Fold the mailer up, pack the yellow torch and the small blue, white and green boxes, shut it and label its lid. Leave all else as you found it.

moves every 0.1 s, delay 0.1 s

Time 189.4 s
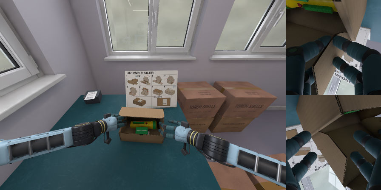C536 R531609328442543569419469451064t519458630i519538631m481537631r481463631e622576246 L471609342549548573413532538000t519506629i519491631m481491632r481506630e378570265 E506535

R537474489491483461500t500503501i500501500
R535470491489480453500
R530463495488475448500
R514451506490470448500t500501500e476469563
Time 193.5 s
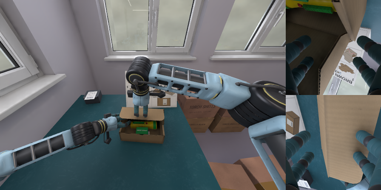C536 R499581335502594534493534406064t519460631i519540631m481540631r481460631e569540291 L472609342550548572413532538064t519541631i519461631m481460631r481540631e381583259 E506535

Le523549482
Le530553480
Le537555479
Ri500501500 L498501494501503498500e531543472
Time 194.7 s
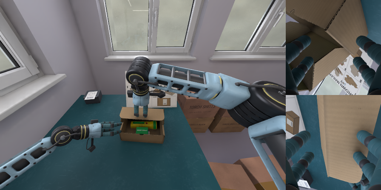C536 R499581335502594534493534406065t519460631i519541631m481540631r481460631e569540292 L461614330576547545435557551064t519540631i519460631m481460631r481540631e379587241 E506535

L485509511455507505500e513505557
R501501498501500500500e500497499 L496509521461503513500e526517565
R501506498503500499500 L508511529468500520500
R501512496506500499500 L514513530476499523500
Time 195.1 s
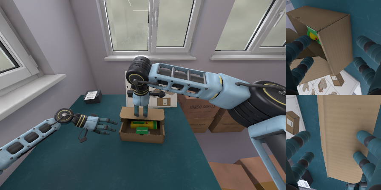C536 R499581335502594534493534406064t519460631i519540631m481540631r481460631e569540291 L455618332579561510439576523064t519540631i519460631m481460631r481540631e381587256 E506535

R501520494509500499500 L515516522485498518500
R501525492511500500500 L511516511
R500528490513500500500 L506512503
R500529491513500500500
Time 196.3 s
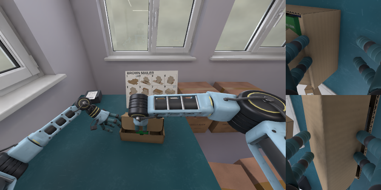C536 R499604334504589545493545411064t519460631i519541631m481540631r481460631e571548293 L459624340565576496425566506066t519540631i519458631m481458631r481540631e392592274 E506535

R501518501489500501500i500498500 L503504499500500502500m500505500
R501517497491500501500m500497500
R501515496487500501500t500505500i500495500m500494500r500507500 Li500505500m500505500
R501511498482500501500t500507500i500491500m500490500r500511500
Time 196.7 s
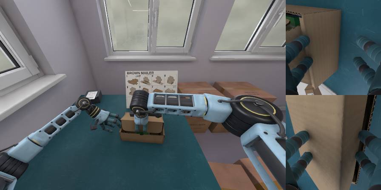C536 R499610335503595532493532406068t519459631i519543631m481543631r481458631e570552294 L459624340565576495425566506065t519540631i519459631m481459631r481540631e392592274 E506535

R501505505478500502500 Li500505500
R502503510478500502500r500508500
R502506511482500502500t500504500i500492499m500491499 Li500505501m500505501
R502512510487500501500t500502500i500493499m500492499
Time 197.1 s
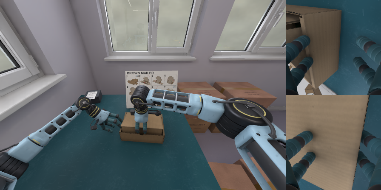C536 R499612335501599513492513401061t519464631i519541632m481541632r481463631e567555295 L459624340565576495425565506065t519540631i519459631m481460631r481540631e392592274 E506535

R502516508491500501500t500501500i500495499m500494499r500503500 Li500505501
R502516507t500499501i500495500m500494500r500501501 L502505500
R502514505t500498500i500495500m500494500r500500501 Li500505500m500505500
R501510504i500496500m500495500r500498500 Li500506500
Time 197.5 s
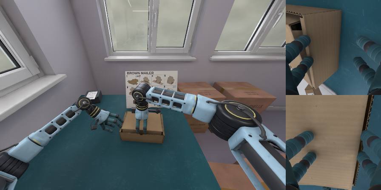C536 R499615337500600502492502400064t519464631i519545631m481545631r481464631e564558296 L459624340565576496425565506064t519540631i519460631m481460631r481540631e392592274 E506535

R501506502t500501500i500495500m500494500r500499500
Rt500497501m500497500r500494501
Rm500499500
hold
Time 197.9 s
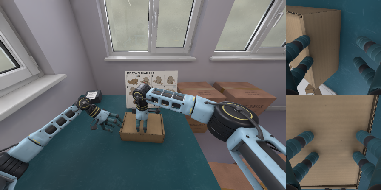C536 R499616338500600501492501400058t519465631i519539631m481538631r481468630e563559296 L459624340565576495425566506064t519540631i519459631m481460631r481540631e392592274 E506535

Lm500506500
Rr500494500 Lt500499500i500505500m500505500r500499500
R501499501 L500497500t500488500i500501500m500501500r500488500
R501491501 L496486500
R501479501t500496500 L491471500500499502500t500488500i500501500m500501500r500488500
R501465499t500497500i500502500m500502500r500497500 L486456500t500499500i500502500m500502500r500496500
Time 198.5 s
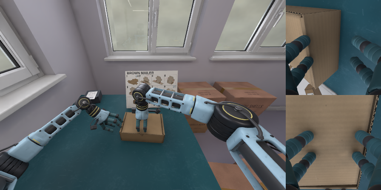C536 R499615338500600501492501400060t519462631i519538631m481538631r481462631e563558295 L459622340565576495424565506054t519530631i519460631m481460631r481531631e391590273 E506535

R500455497 L479452502503502504500t500497499i500509499m500509499r500494498
R500450497 L472456510508506508500t500495500i500506500m500506500r500494500
R501460498 L462469522515513516500t500495500i500512500m500512500r500495500
R501474499 L454482535522519525500t500496500i500512500m500512500
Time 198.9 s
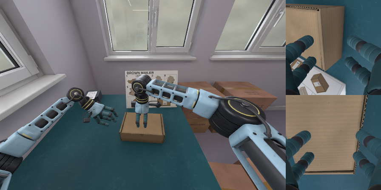C536 R499604337500600500492500400063t519460631i519540631m481540631r481460631e563553295 L453609341562579497422562509044t519526631i519465631m481466631r481525631e389586275 E506535

L448492544528524531500i500503500m500503500r500497500
L444497548531527535500t500493498i500507498m500507498r500490497
L443499549533528537500t500499500i500503500m500502500r500498500
L442500549534528538500t500496499i500509498m500509498r500493498
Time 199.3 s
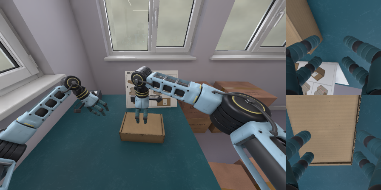C536 R499597337500600500492500400063t519460631i519540631m481540631r481460631e562550294 L437606353538592508414532541031t519520630i519474631m481474631r481520631e391579281 E506535

L441501549534528538500t500503501i500502501m500502501r500505501
L441501549534528538500t500503501
L440502549534528539500
L441502549535528539500
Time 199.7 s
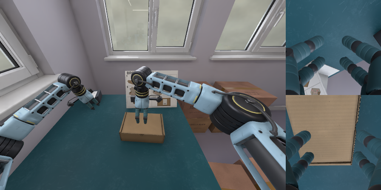C536 R499597337500600500492500400063t519460631i519540631m481540631r481460631e562550294 L417606370507593535429480568026t519520631i519479631m481479631r481519630e390576281 E506535

L440502548535528538500
L440502548535529538500
L452502538528523531500
L470501523519515521500
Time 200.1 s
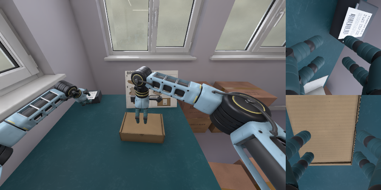C536 R499597337500600500492500400063t519460631i519540631m481540631r481460631e562550294 L396607389488569571475429565028t519522631i519478631m481478631r481522631e386576275 E506535

R501500499 L487500509
hold
hold
hold
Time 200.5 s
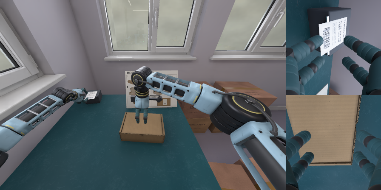C536 R499597337500600500492500400063t519460631i519540631m481540631r481460631e562550294 L390607393487559580490419558028t519522631i519478631m481478631r481522631e385577273 E506535

L501511503
L501522507500501500500
L502531510
L501533512500502500500
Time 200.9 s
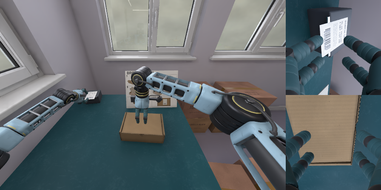C536 R499597337500600500492500400063t519460631i519540631m481540631r481460631e562550294 L390609394487559580491419558028t519522631i519478631m481478631r481522631e386578274 E506535

L501527513
L500519515
L499511517
L499506517
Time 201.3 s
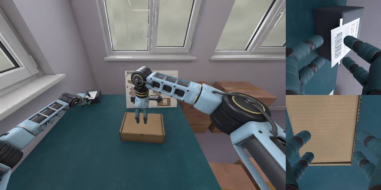C536 R499597337500600500492500400063t519460631i519540631m481540631r481460631e562550294 L390619399489559580492419558028t519522631i519478631m481478631r481522631e390582278 E506535

L499502513
hold
hold
hold
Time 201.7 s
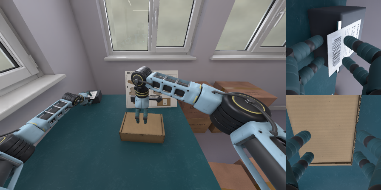C536 R499597337500600500492500400063t519460631i519540631m481540631r481460631e562550294 L390621404489559580492419558028t519522631i519478631m481478631r481522631e395582283 E506535

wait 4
L502498498
hold
L502498498
hold
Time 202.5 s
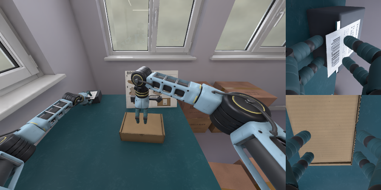C536 R499597337500600500492500400063t519460631i519540631m481540631r481460631e562550294 L390620404489559580492419558028t519522631i519478631m481478631r481522631e395583283 E506535

hold
Lt500495500i500505500m500505500r500496500
hold
Lt500495500i500505500m500505500r500496500
Lt500495500i500505500m500505500r500496500
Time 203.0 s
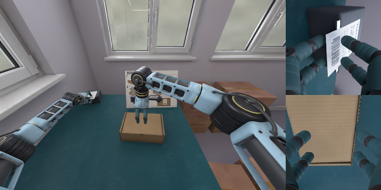C536 R499597337500600500492500400063t519460631i519540631m481540631r481460631e562550294 L390620404489559580492419558020t519518631i519482631m481482631r481519631e395583283 E506535

Lt500495500i500505500m500505500r500496500
Lt500495500i500505500m500505500r500496500
Lt500495500i500505500m500505500r500496500
Lt500495500i500505500m500505500r500496500
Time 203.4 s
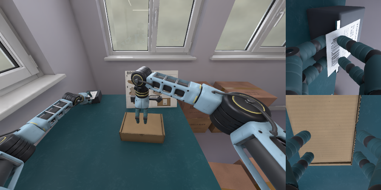C536 R499597337500600500492500400063t519460631i519540631m481540631r481460631e562550294 L390620404489559580492419558009t519512631i519487631m481487631r481515631e395583283 E506535

Lt500495500i500505500m500505500r500496500
Lt500495500i500505500m500505500r500496500
Lt500500499i500501500m500503500r500496501
Lt500500499m500500499r500496500
